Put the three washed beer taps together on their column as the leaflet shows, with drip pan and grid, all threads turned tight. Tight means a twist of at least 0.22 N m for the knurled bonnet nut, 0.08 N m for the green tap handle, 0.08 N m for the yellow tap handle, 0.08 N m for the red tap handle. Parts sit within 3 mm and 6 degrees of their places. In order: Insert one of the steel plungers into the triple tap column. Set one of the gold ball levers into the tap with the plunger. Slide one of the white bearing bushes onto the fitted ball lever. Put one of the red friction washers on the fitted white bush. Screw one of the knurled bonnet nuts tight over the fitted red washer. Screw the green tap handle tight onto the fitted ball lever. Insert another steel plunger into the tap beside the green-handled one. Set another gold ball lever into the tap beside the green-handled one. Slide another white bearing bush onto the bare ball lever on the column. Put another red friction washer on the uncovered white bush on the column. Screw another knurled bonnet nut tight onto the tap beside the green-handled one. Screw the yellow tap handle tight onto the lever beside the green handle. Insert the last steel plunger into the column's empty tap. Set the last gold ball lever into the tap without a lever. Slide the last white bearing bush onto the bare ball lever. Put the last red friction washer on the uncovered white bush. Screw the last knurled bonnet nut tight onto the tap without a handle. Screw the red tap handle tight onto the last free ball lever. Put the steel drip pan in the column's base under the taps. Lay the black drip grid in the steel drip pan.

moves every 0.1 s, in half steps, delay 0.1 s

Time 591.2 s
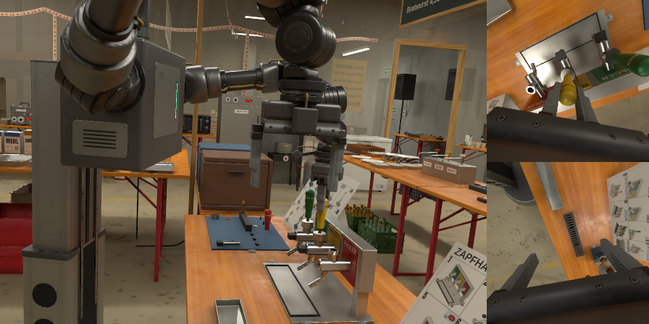C509 R518533402500600500600500508110e470446366 L555572523500600500556500583026e534479575

L500500500500624500500
L500500500500624500500
L499500501500624500500e495472486
L499500501500624500500
L500500500500624500500
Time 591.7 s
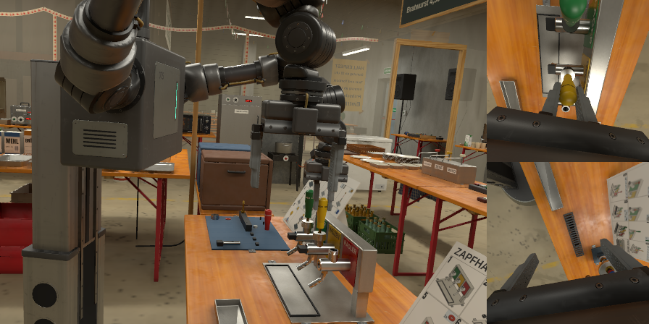C509 R518533402500600500600500508110e470446366 L555572523500600500599500487026e533473572

L500500500500626500500
L500500500500626500500e496486493
L500500500500624500500e500502500
L500500500500624500500
L500500500500624500500e500500503
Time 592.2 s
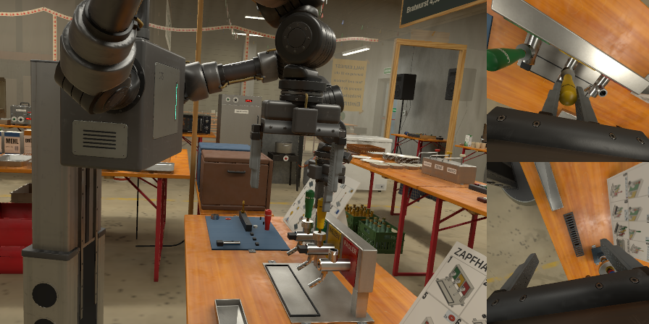C509 R518533402500600500600500508110e470446366 L555572523500600500532500405026e532469570

L499500501499626499500
L500500500500624500500e501504504
L500500500500624500500
L500500500500622500500e500500500
L500500500500624500500e499498501
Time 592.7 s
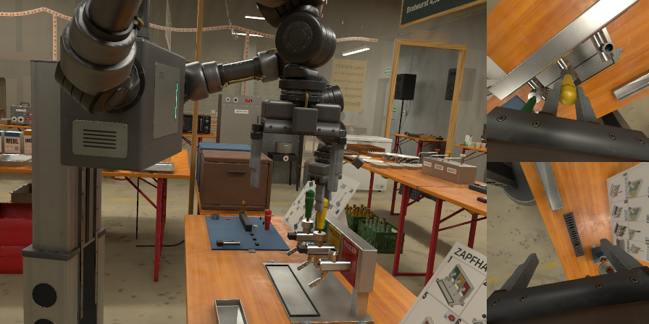C509 R518533402500600500600500508110e470446366 L555572523500600500428500430026e532469570

L500500500500624500500e501506501
L500500500500624500500
L500500500500626500500e501504504
L500500500500616500500
L500500500500576500500
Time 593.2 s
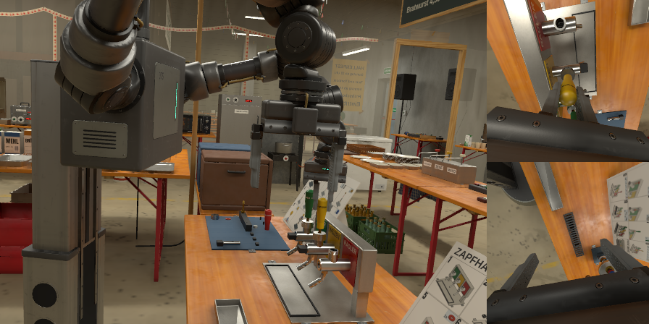C509 R518533402500600500600500508110e470446366 L555572523500600500406500533026e532469570

hold
L500498500500504500500
hold
L500498500500500500510
hold
hold
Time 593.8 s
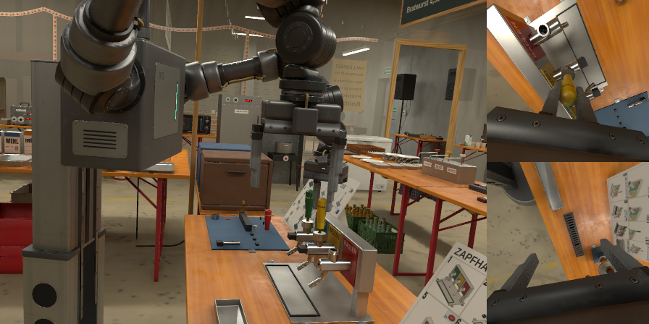C509 R518533402500600500600500508110e470446366 L555572523500600500416500553026e532468569

hold
hold
hold
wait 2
L499502501500492500500
L500502500500450500500
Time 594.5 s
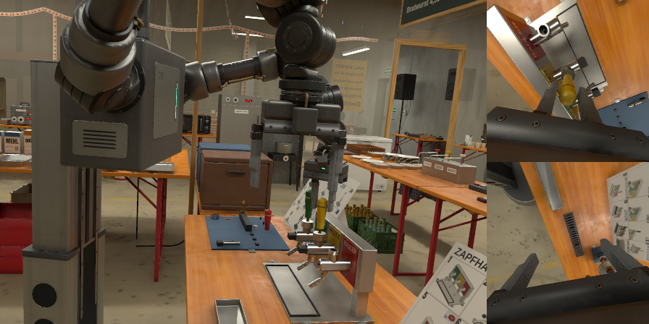C509 R518533402500600500600500508110e470446366 L555572523500600500415500553036e532468569

L500500500500406500500
L501500501500382500500
L499500501500376500500
L499500501500376500500
L500500500500374500500
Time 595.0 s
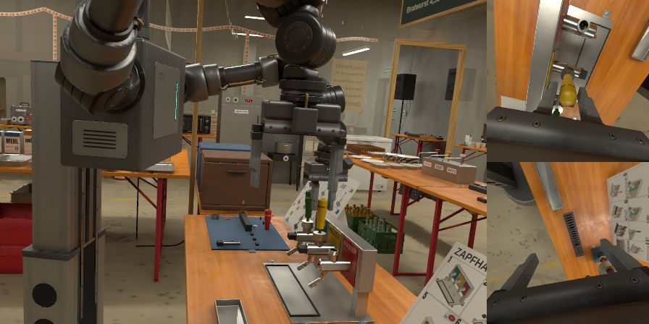C509 R518533402500600500600500508110e470446366 L555572523500600500405500468036e533474572

L500500500500376500500e504522507
L500500500501374499500
L500500500501374499500e503518506
L500500500500376500500e500504503
L500500500500376500500
